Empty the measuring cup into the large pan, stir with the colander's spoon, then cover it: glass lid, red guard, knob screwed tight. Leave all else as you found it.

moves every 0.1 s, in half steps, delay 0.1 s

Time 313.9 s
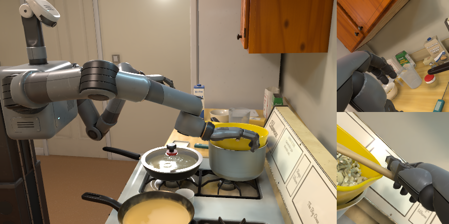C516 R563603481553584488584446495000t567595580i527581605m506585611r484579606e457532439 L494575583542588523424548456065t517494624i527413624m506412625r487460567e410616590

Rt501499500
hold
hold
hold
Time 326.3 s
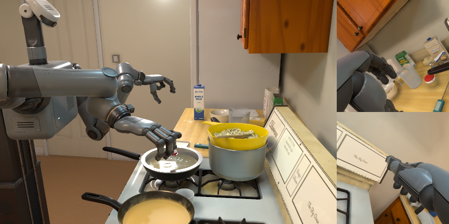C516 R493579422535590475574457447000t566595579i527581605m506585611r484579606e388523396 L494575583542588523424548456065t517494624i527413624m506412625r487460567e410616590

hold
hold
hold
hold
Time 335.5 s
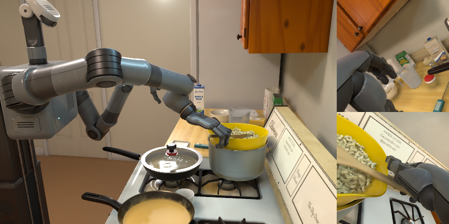C516 R538601494519597488582477448000t566595579i527581605m506585611r484579606e458525448 L494575583542588523424548456065t517494624i527413624m506412625r487460567e410616590

hold
hold
hold
hold
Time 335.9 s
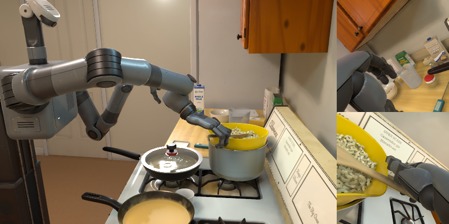C516 R538601494519597488582477448000t566595579i527581605m506585611r484579606e458525448 L494575583542588523424548456065t517494624i527413624m506412625r487460567e410616590

hold
Ri499494497m500493497r501494497
Ri499487493m500486492r501487492
Ri499487493m500486492r501487492
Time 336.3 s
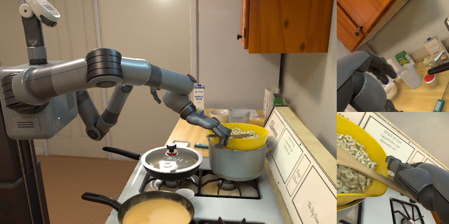C516 R538601494519597488582477448000t566595579i527578603m506581609r485575604e458525448 L494576583542588523424548456065t517494624i527413624m506412625r487460567e410616590

Ri499488492m500487491r501488491
Ri499490491m500489490r501490490
Ri499491491m500490490r501491490
Ri500493490m500492489r500492490
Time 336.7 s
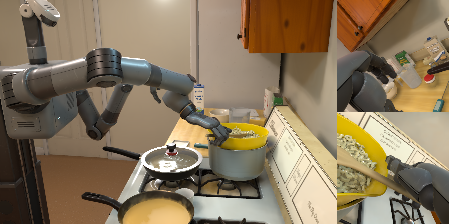C516 R538601494519597488582477448000t566595579i526562592m506564597r486559592e458525448 L494576583542588523424548456065t517494624i527413624m506412625r487460567e410616590

Ri500494490m500493489r500494489
Ri500494490m500493489r500494489
Ri500494489m500493488r500494489
Ri500494489m500493488r500494488
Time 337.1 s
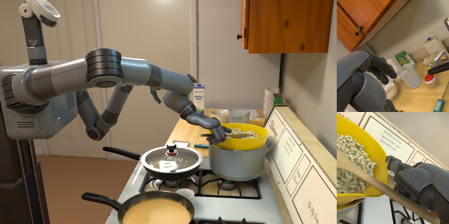C516 R538601494519597488582477448000t566595579i525554579m506554583r486551578e458525448 L494575583542588523424548456065t517494624i527413624m506412625r487460567e410616590

Ri500498497m500498497r500498497
Rt499500500i500500499m500500499
Rt498501499i500500499m500500499r500500499
Rt497501499i500500498m500500498r500500499
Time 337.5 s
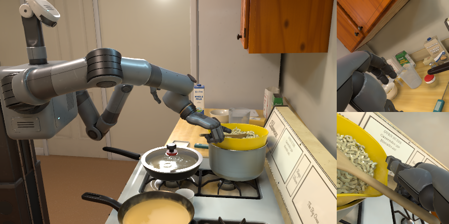C516 R538601494519597488582477448000t566595579i525550573m506551576r486548572e458525448 L494575583542588523424548456065t517494624i527413624m506412625r487460567e410616590

Rt496502499i500500498m500500497r500500498
Rt495502499i500500498m500500497r500500498
Rt495502499i500500497m500500497r500500497
Rt496502499i500500497m500500497
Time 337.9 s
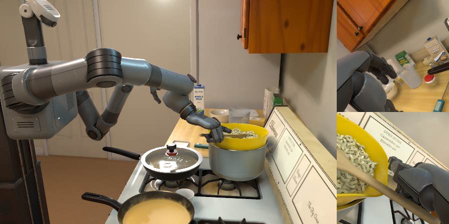C516 R538601494519597488582477448000t561598578i525550570m506550572r486548569e458525448 L494576583542588523424548456065t517494624i527413624m506412625r487460567e410616590

Rt497501500i500500497m500500497r500500497
Rt498501500i500500497m500500497r500500497
Ri500500497m500500497
Ri500500497m500500497r500500497
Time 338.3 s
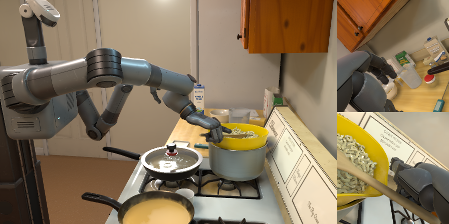C516 R538601494519597488582477448000t557599578i525550566m506551568r486548566e458525448 L494576583542588523424548456065t517494624i527413624m506412625r487460567e410616590

Ri500500497m500500497
Rm500500497r500500497
Ri500500497m500500497
Rm500500497r500500498
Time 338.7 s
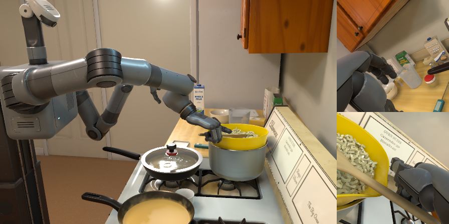C516 R538601494519597488582477448000t557599578i525550563m506550565r486548563e458525448 L494576583542588523424548456065t517494624i527413624m506412625r487460567e410616590

Ri500500497m500500497r500500498
Rm500500497r500500498
Ri500501497m500501497r500500498
Ri500501497m500501497r500500498
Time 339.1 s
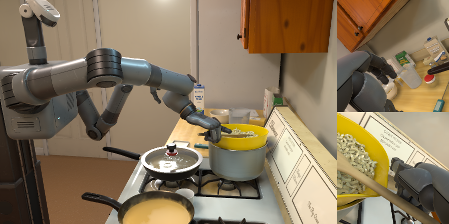C516 R538601494519597488582477448000t557599578i525549561m506549563r486547561e458525448 L494576583542588523424548456065t517494624i527413624m506412625r487460567e410616590

Rm500501497r500500498
Ri500501497m500501497r500501497
Ri500501497m500501497r500501497
Rm500501497
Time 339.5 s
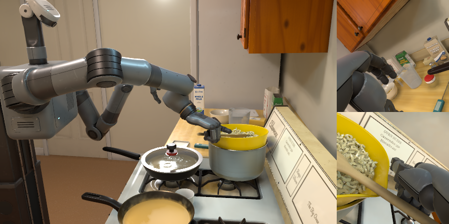C516 R538601494519597488582477448000t557599578i525548559m506548561r486546559e458525448 L494576583542588523424548456065t517494624i527413624m506412625r487460567e410616590

Ri500501497m500501497r500501497
Ri500501497m500501497r500501497
Rm500501497
Rm500501497r500501497
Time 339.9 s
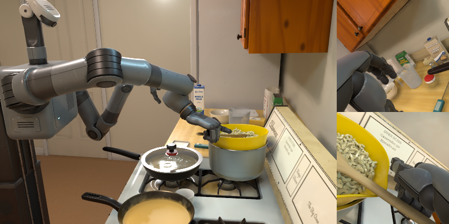C516 R538601494519597488582477448000t557599578i525547557m506547559r486545557e458525448 L494575583542588523424548456065t517494624i527413624m506412625r487460567e410616590

Rm500501497
Rm500501497r500501497
Rm500501497
Rm500501497r500501497
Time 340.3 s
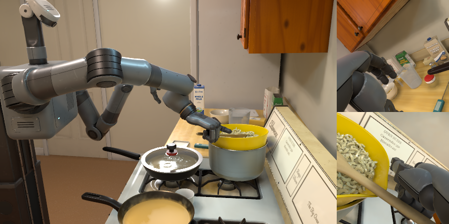C516 R538601494519597488582477448000t557599578i525546557m506546557r486544555e458525448 L494576583542588523424548456065t517494624i527413624m506412625r487460567e410616590

Rm500501497
Rm500501497r500501497
hold
Rr500501497
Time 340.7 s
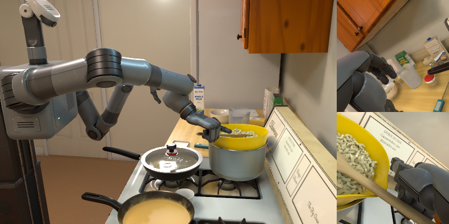C516 R538601494519597488582477448000t557599578i525546557m506545555r486544553e458525448 L494576583542588523424548456065t517494624i527413624m506412625r487460567e410616590

hold
Rr500501497
hold
Rr500501497
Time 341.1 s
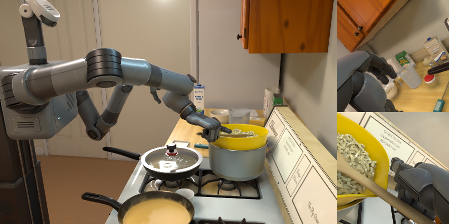C516 R538601494519597488582477448000t557599578i525546557m506544554r486543551e458525448 L494575583542588523424548456065t517494624i527413624m506412625r487460567e410616590

hold
hold
Rr500501498
Rr500501498
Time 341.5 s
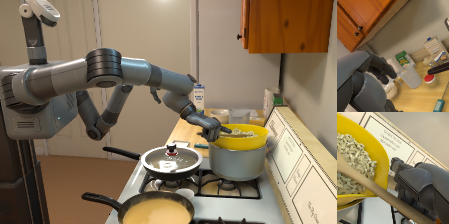C516 R538601494519597488582477448000t557599578i525546557m506544554r486542549e458525448 L494575583542588523424548456065t517494624i527413624m506412625r487460567e410616590

Rr500501498
Rr500502498
hold
Rr500502498
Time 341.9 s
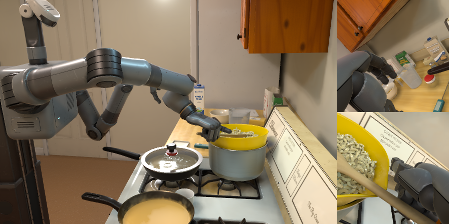C516 R538601494519597488582477448000t557599578i525546557m506544554r486542548e458525448 L494576583542588523424548456065t517494624i527413624m506412625r487460567e410616590

hold
hold
hold
hold
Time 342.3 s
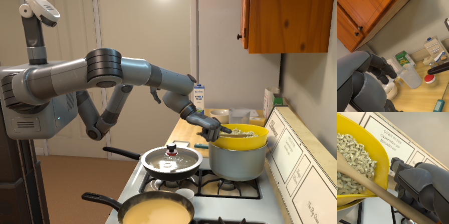C516 R538601494519597488582477448000t557599578i525546557m506544554r486542547e458525448 L494576583542588523424548456065t517494624i527413624m506412625r487460567e410616590

hold
hold
hold
hold
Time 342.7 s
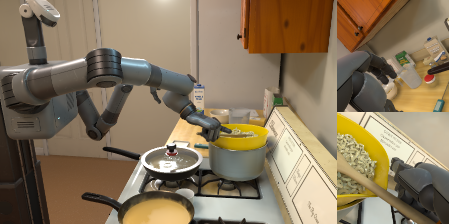C516 R538601494519597488582477448000t557599578i525546557m506544554r486542547e458525448 L494576583542588523424548456065t517494624i527413624m506412625r487460567e410616590

hold
hold
hold
hold
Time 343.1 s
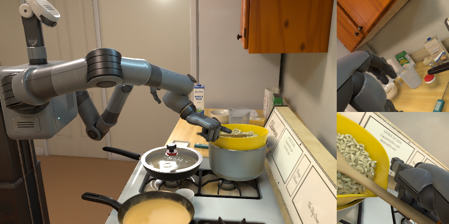C516 R538601494519597488582477448000t557599578i525546557m506544554r486542547e458525448 L494575583542588523424548456065t517494624i527413624m506412625r487460567e410616590

hold
hold
hold
hold
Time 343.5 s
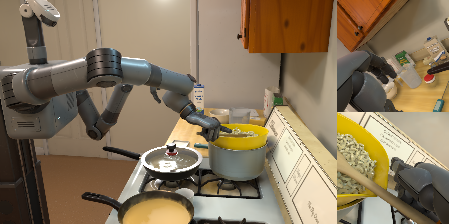C516 R538601494519597488582477448000t557599578i525546557m506544554r486542547e458525448 L494575583542588523424548456065t517494624i527413624m506412625r487460567e410616590

hold
hold
hold
hold
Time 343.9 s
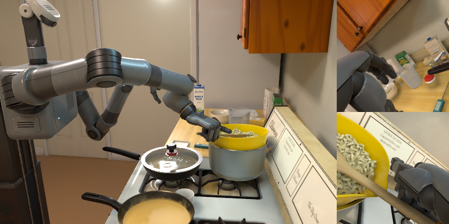C516 R538601494519597488582477448000t557599578i525546557m506544554r486542547e458525448 L494576583542588523424548456065t517494624i527413624m506412625r487460567e410616590

hold
hold
hold
hold
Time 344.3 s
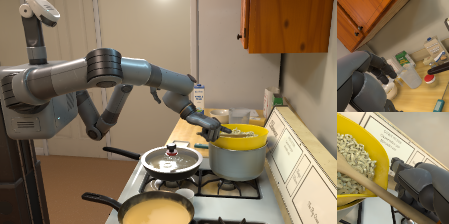C516 R538601494519597488582477448000t557599578i525546557m506544554r486542547e458525448 L494576583542588523424548456065t517494624i527413624m506412625r487460567e410616590

hold
hold
hold
hold
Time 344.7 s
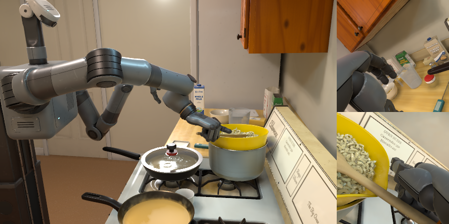C516 R538601494519597488582477448000t557599578i525546557m506544554r486542547e458525448 L494575583542588523424548456065t517494624i527413624m506412625r487460567e410616590

hold
hold
hold
hold
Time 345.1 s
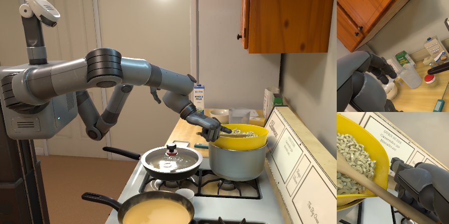C516 R538601494519597488582477448000t557599578i525546557m506544554r486542547e458525448 L494575583542588523424548456065t517494624i527413624m506412625r487460567e410616590

hold
hold
hold
hold
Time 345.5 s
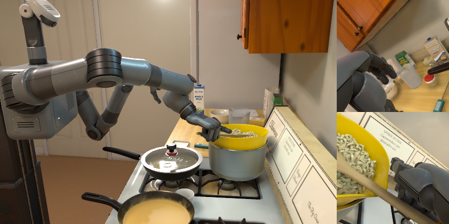C516 R538601494519597488582477448000t557599578i525546557m506544554r486542547e458525448 L494575583542588523424548456065t517494624i527413624m506412625r487460567e410616590

hold
hold
hold
hold
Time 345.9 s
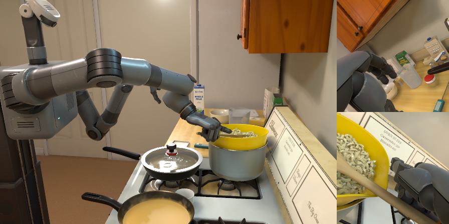C516 R538601494519597488582477448000t557599578i525546557m506544554r486542547e458525448 L494576583542588523424548456065t517494624i527413624m506412625r487460567e410616590

hold
hold
hold
hold
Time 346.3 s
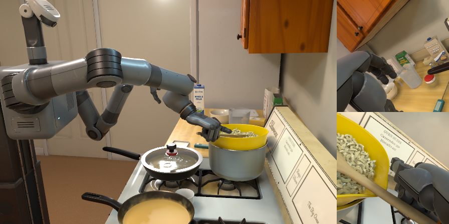C516 R538601494519597488582477448000t557599578i525546557m506544554r486542547e458525448 L494576583542588523424548456065t517494624i527413624m506412625r487460567e410616590

hold
hold
hold
hold
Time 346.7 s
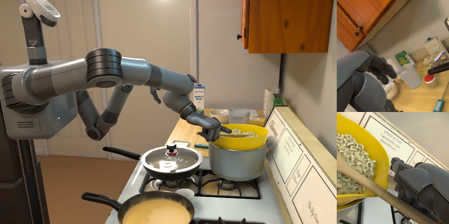C516 R538601494519597488582477448000t557599578i525546557m506544554r486542547e458525448 L494575583542588523424548456065t517494624i527413624m506412625r487460567e410616590

hold
hold
hold
hold
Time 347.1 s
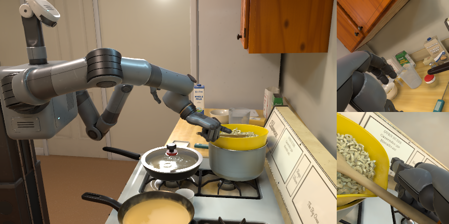C516 R538601494519597488582477448000t557599578i525546557m506544554r486542547e458525448 L494576583542588523424548456065t517494624i527413624m506412625r487460567e410616590

hold
hold
hold
hold
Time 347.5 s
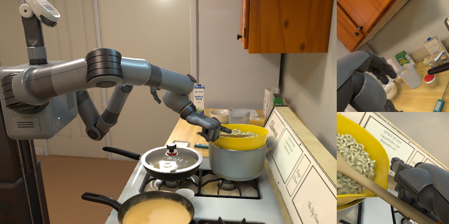C516 R538601494519597488582477448000t557599578i525546557m506544554r486542547e458525448 L494576583542588523424548456065t517494624i527413624m506412625r487460567e410616590

hold
hold
hold
hold
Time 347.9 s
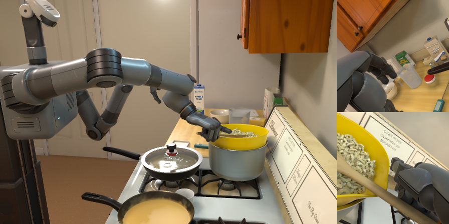C516 R538601494519597488582477448000t557599578i525546557m506544554r486542547e458525448 L494576583542588523424548456065t517494624i527413624m506412625r487460567e410616590

hold
hold
hold
hold
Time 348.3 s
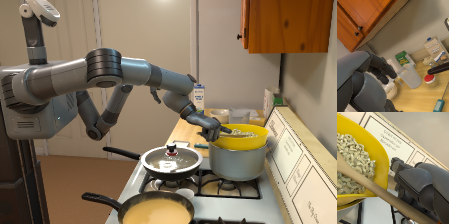C516 R538601494519597488582477448000t557599578i525546557m506544554r486542547e458525448 L494575583542588523424548456065t517494624i527413624m506412625r487460567e410616590

hold
hold
hold
hold
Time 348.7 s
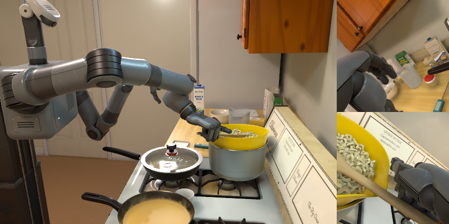C516 R538601494519597488582477448000t557599578i525546557m506544554r486542547e458525448 L494575583542588523424548456065t517494624i527413624m506412625r487460567e410616590

hold
hold
hold
hold
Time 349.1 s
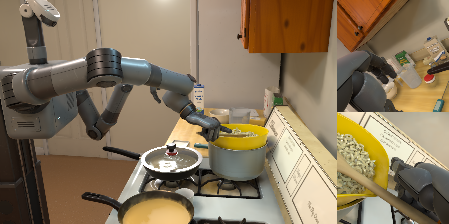C516 R538601494519597488582477448000t557599578i525546557m506544554r486542547e458525448 L494576583542588523424548456065t517494624i527413624m506412625r487460567e410616590

hold
hold
hold
hold
